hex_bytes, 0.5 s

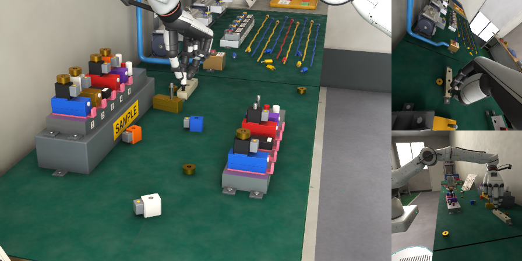R -28 444 1357, 0 100 0, 61 0 80, 4, tips 21 53 176, 34 78 178, 9 80 178, -14 58 82, -31 58 74. Base. Camera 517, 1 41 91, 100 -2 0

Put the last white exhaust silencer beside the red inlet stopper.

3DB7C96628058097FCFFF8038507DF7F67CC7E97FB7E17ED7F581C7EB7FA80E7F3800800800
